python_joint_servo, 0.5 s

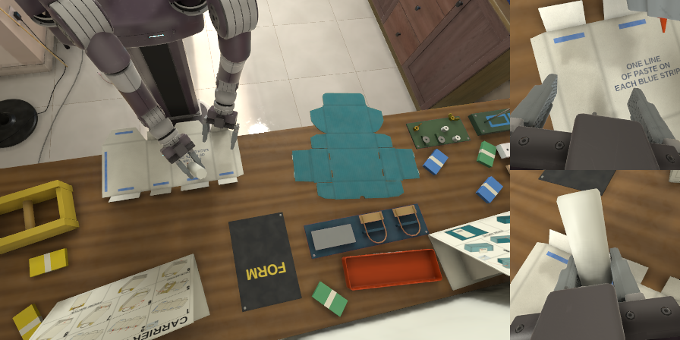R joints -34 51 51 65 2 -38 0, 513 107 90, 66 41 -63, 53 -85 0, 39. L joints 17 50 41 104 -32 -48 -14, 407 203 65, 52 -25 -82, -43 -90 1, 94. Torso joints 832. Base. Camera 805 189 907, -30 14 -94, 20 98 8
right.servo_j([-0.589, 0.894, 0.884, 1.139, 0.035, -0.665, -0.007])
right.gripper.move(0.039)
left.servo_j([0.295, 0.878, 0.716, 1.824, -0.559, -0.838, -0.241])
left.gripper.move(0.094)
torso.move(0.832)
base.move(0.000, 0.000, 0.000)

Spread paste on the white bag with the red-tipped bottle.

right.servo_j([-0.721, 1.283, 0.637, 0.761, 0.069, -0.552, -0.033])
right.gripper.move(0.032)
left.servo_j([0.312, 1.032, 0.733, 1.689, -0.562, -0.861, -0.273])
